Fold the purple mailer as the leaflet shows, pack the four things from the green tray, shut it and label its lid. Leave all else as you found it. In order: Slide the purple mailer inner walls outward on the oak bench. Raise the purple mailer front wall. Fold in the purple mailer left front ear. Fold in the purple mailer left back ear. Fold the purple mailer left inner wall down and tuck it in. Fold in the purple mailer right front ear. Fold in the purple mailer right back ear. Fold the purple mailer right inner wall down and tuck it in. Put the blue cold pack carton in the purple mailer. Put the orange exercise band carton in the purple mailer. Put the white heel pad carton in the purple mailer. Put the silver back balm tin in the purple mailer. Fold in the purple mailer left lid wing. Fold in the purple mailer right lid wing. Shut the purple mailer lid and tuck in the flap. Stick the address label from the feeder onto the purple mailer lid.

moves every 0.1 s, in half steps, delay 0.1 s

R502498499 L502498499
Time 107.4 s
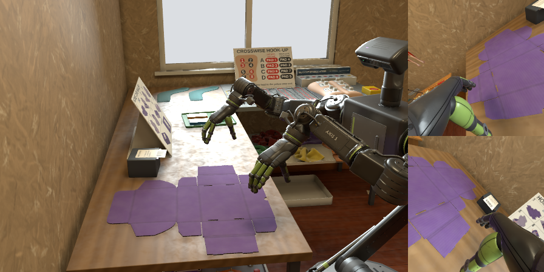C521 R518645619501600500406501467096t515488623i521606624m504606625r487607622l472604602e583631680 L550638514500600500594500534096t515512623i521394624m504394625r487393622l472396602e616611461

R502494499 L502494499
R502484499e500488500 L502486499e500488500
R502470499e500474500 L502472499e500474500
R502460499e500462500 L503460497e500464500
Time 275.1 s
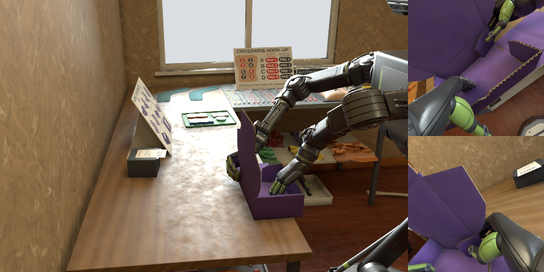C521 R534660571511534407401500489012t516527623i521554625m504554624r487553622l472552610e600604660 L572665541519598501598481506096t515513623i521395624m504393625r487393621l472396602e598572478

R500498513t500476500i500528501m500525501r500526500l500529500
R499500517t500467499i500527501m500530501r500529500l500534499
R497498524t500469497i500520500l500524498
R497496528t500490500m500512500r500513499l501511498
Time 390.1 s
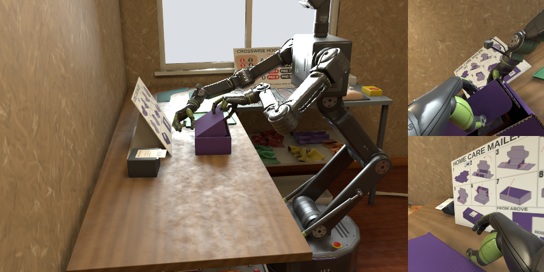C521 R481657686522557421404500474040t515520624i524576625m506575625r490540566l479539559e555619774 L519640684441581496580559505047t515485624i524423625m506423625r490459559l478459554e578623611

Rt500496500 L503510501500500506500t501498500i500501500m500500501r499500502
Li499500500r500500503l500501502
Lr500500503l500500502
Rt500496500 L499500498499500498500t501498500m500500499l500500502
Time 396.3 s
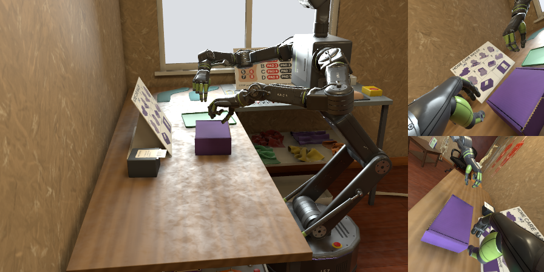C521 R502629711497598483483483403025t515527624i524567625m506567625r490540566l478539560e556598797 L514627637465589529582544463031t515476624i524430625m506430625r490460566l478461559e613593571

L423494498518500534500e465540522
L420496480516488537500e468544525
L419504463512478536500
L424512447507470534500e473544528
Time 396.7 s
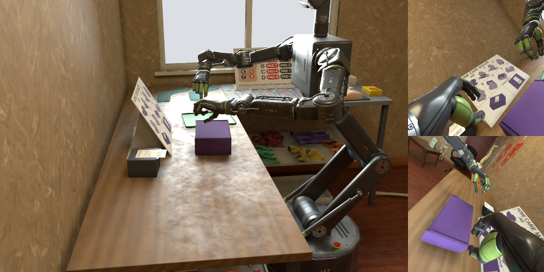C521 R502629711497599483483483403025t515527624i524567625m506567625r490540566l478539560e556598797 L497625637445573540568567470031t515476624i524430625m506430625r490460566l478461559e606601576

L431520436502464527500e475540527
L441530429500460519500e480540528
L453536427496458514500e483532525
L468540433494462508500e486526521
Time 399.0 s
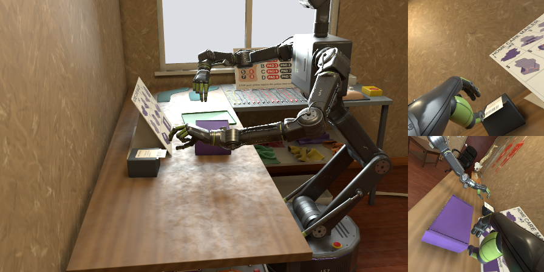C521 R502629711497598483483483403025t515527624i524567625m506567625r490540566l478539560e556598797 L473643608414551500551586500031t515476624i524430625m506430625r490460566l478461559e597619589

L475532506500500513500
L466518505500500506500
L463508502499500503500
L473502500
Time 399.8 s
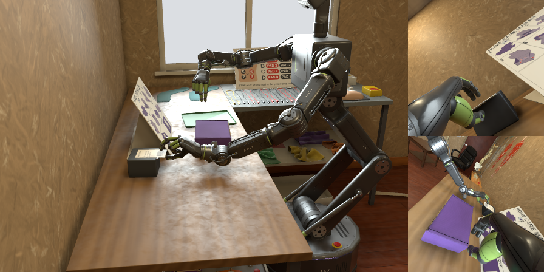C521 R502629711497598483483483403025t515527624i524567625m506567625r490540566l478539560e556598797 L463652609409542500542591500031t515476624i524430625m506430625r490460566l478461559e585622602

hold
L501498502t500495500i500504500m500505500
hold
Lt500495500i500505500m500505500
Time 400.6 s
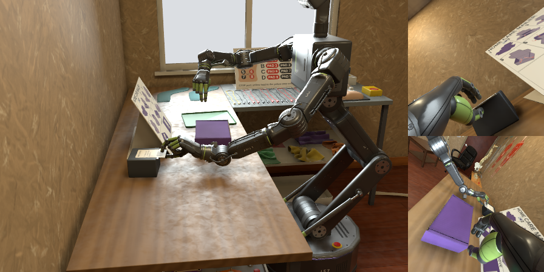C521 R502629711497598483483483403025t515527624i524567625m506567625r490540566l478539560e556598797 L463652609409542500542591500014t515468624i524439625m506439625r490460566l478461559e585622602

Lt500496500i500505500m500505500
Lt500496500i500505500m500505500
Lt500496500i500505500m500505500
Lt500495500i500505500m500505500
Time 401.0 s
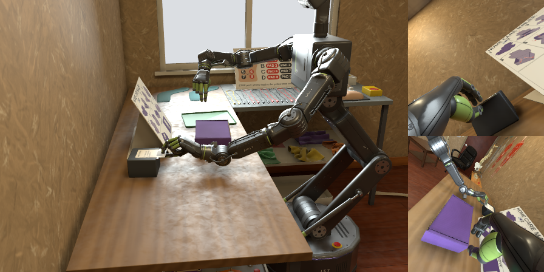C521 R502629711497598483483483403025t515527624i524567625m506567625r490540566l478539560e556598797 L463652609409542500542591500003t515463624i524445626m506446626r490460566l478461559e585622602

Lt500495500i500504500
Lt500496498i499502499m500502498
Lt501490496i498504498m500504497r500500498l500500498
Lt501485494i498506497m500507496r500500497l501500497
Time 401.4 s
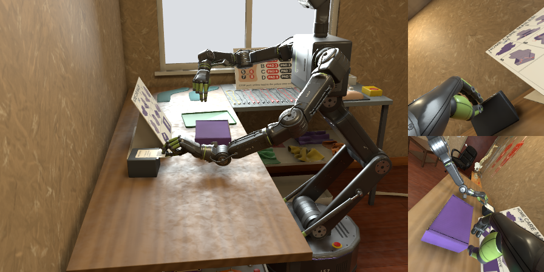C521 R502629711497598483483483403025t515527624i524567625m506567625r490540566l478539560e556598797 L463652609409542500542591500000t515462625i524447626m506447626r490460566l478461559e585622602

Lt501486495r500500497
Lt501487495m499507496r500500497l501499498
Lr500500497l501500498
Lr500500497l500500498
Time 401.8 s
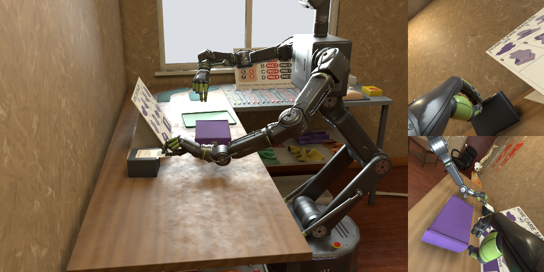C521 R502629711497598483483483403025t515527624i524567625m506567625r490540566l478539560e556598797 L463652609409542500542591500000t515460624i524447625m507447625r490460562l479460556e585622602

Lt501489496r500500497l500500498
Ll500500498
L502494499r500499497l500499498
L500480500
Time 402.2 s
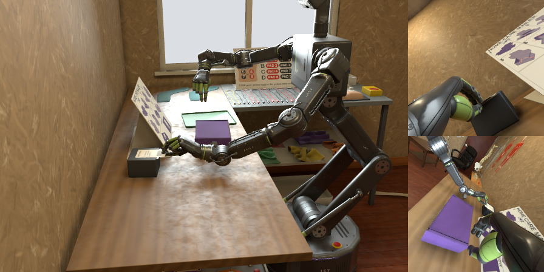C521 R502629711497598483483483403025t515527624i524567625m506567625r490540566l478539560e556598797 L463652609409542500542591500000t515460624i524447625m506447625r490460559l479460553e585622602

L498464501
L498452501r499499499l500499499
L500446500
L500436500
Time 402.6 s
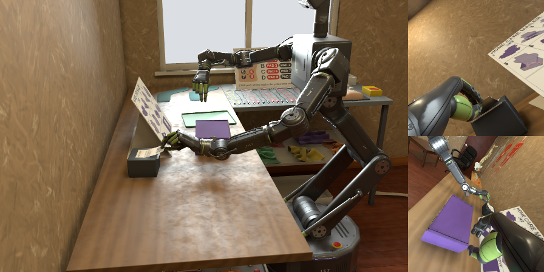C521 R502629711497598483483483403025t515527624i524567625m506567625r490540566l478539560e556598797 L462645609409543500543591500000t515459623i524448625m506448625r490458557l478459552e586621600

L503430503i498506497r500498499e510484478
L511422509e519486473
L526424523e527498474
L546450552e536512482
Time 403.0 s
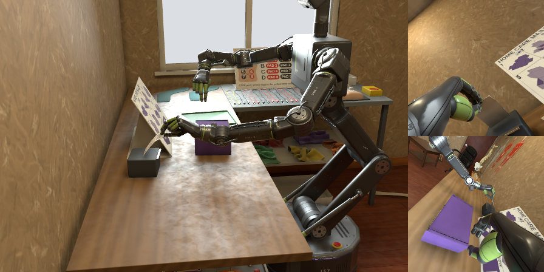C521 R502629711497598483483483403025t515527624i524567625m506567625r490540566l478539560e556598797 L463630610409542500542591500000t515459623i523448625m506448625r490457556l478458551e589618594

L563476576e538518488
L571490588e533516491
L572494592501498502500e527516498
L572496592
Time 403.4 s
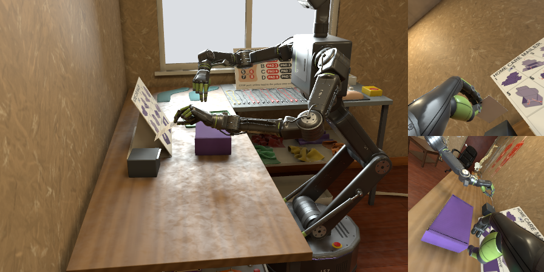C521 R502629711497598483483483403025t515527624i524567625m506567625r490540566l478539560e556598797 L477625626409542500542591500000t515459623i523448625m506448625r490457556l478458551e598621591

L572498592500500500500
L572496592
L572496592
L572496592
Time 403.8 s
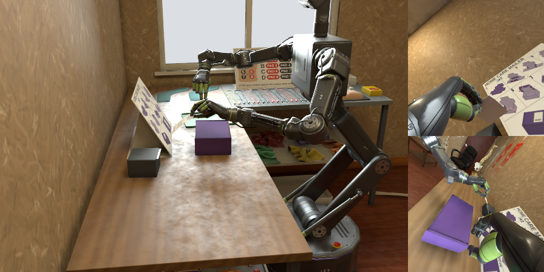C521 R502629711497598483483483403025t515527624i524567625m506567625r490540566l478539560e556598797 L492625646409542500542591500000t515459623i523448625m506448625r490457556l478458551e602625592

L572496592
L572496592
L572496592
L572496592
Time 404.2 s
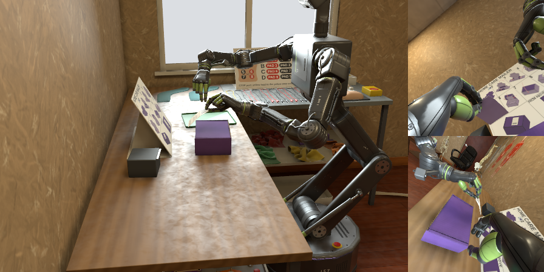C521 R502629712497598483483483403025t515527624i524567625m506567625r490540566l478539560e556598797 L507625666409542500542591500000t515459623i523448625m506448625r490457556l478458551e603633599

L565496584
L539496548
L513498515
hold
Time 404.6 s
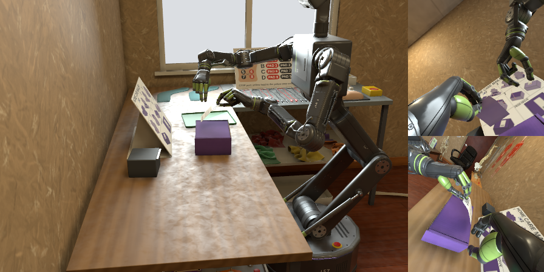C521 R502629712497598483483483403025t515527624i524567625m506567625r490540566l478539560e556598797 L518624680409542499542591500000t515459623i523448625m506448625r490457556l478458551e604641610

hold
hold
hold
hold
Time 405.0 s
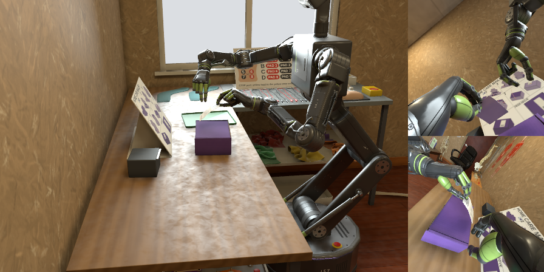C521 R502629712497598483483483403025t515527624i524567625m506567625r490540566l478539560e556598797 L518624679409542500542591500000t515459623i523448625m506448625r490457556l478458551e604641610

L501498497
hold
hold
R503498495 L502502499
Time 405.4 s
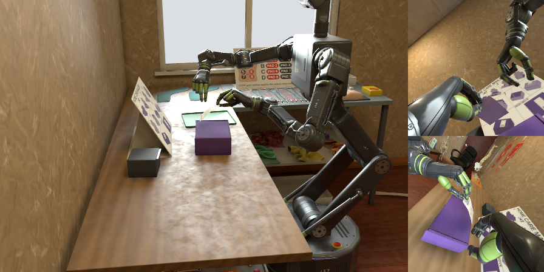C521 R502629712497598483483483403025t515527624i524567625m506567625r490540566l478539560e556598797 L518624679409542500542591500000t515459623i523448625m506448625r490457556l478458551e604641610

R500502475504496501500 L503512501e498500501
R499506452508490499500 L503526503500498500500e501504504
R498508442512488498500 L501532502
R497508440512490498500 L501532502
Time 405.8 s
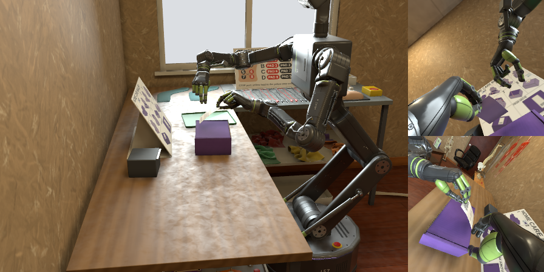C521 R502630705498599487488487402025t515527624i524567625m506567625r490540566l478539560e553598792 L518628680409542499542591500000t515459623i523448625m506448625r490457556l478458551e604641610

R500508441511490501500 L505530503i499505498
R500508443511490501500 L509530503
R498508444511490501500 L513528502
R498510444510490499500 L515528499
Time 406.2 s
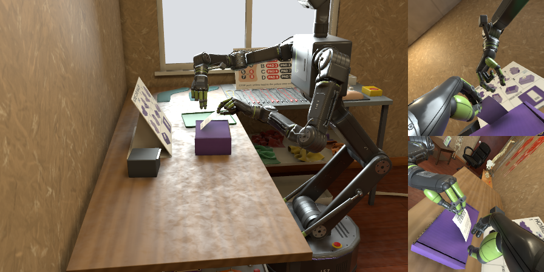C521 R501632693500600495495495400025t515527624i524567625m506567625r490540566l478539560e547596779 L518635680409542499542591500000t515459623i523448625m506448625r490457556l478458551e606643611

R498518450508492499500 L516528499
R501528458504494501500 L516528499
R501540466 L515530501
R501544472 L513526502
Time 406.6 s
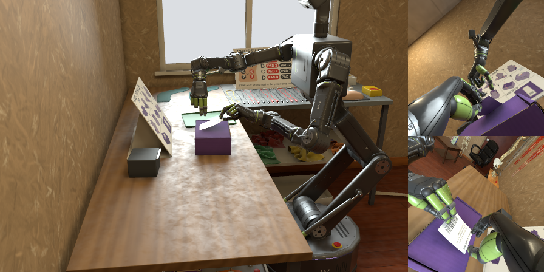C521 R501638683500600500501500400025t515527624i524567625m506567625r490540566l478539560e544596766 L521642680409542499542591500000t515459623i523448625m506448625r490457556l478458551e609644611

R501540485e501512483 L509516501
R501534496
R501530502
R503528501
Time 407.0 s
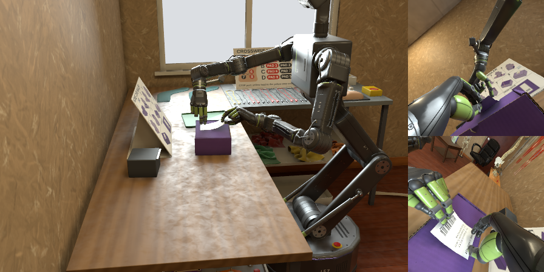C521 R501646680500600500501500400025t515527624i524567625m506567625r490540566l478539560e545599762 L523645680409542499542591500000t515459623i523448625m506448625r490457556l478458551e611645611

R503516501
hold
hold
hold
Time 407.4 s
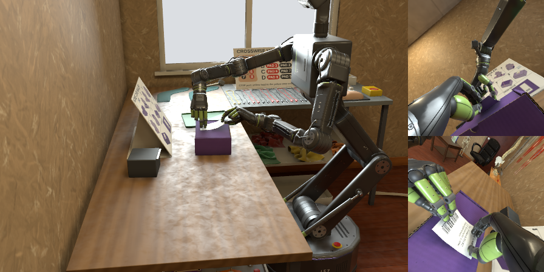C521 R501650680500600500501500400025t515527624i524567625m506567625r490540566l478539560e545601762 L523645680409542499542591500000t515459623i523448625m506448625r490457556l478458551e611645611

R503500501
R503506501
R503510501
R501512502
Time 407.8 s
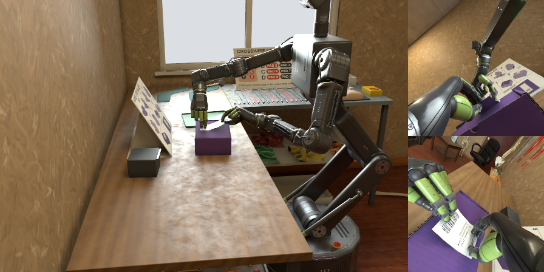C521 R501650680500600500501500400024t515527624i524567625m506567625r490540566l478539560e545602762 L523645680409542499542591500000t515459623i523448625m506448625r490457556l478458551e611645611

R501514502
hold
Rt499499500
hold
hold
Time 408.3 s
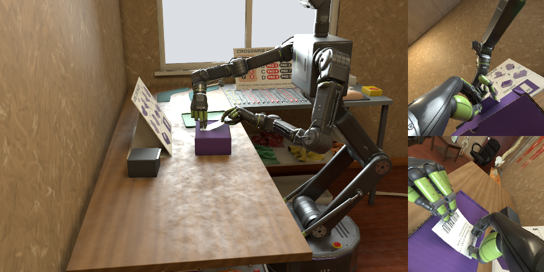C521 R501650680500600500501500400025t516527624i524567625m507567625r490540566l478539560e545602761 L523645680409542499542591500000t515459623i523448625m506448625r490457556l478458551e611645611

Lt500495498i500502499m500503498
Rt498500501 Lt499500500i500501500m500501500
Lt500502500i500498500m500498500
Lt500504500i500496500m500496500
Rm499501501 Lt500506500i500493500m500492500r500501502l500501501
Lt500507500r500504504l500501504
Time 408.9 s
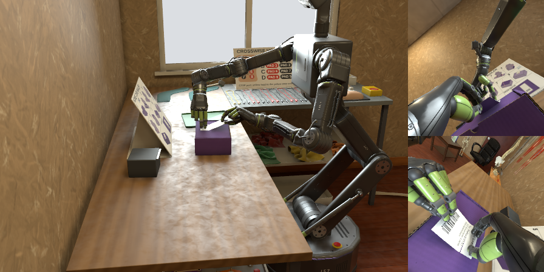C521 R501650680500600500501500400024t516527625i524567625m506567625r490540566l478539560e545602761 L523645680409542499542591500001t515462624i523446625m506446625r490457556l478458551e611645611

Lt500507501i500496501r500501505l500501503
Rt498499500 Lt500505501r500501503l501501505
R501512502t497499500 Li500499500m500499500r500499504
Rm501501500 Ll501501504
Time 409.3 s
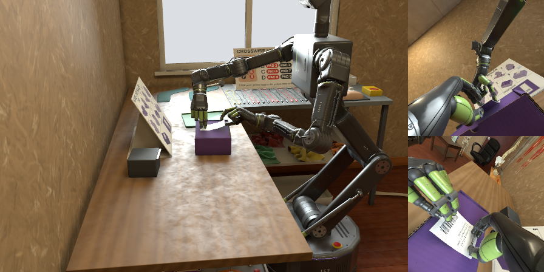C521 R501650680500600500501500400025t515527625i524567625m506567625r490540566l478539560e545602761 L523645680409542499542591500016t515470624i523440626m506440625r490459561l478460555e611645611

Lr500500503
R501512504
Lt500499499r500500502
Rm500501501 Lr500501501
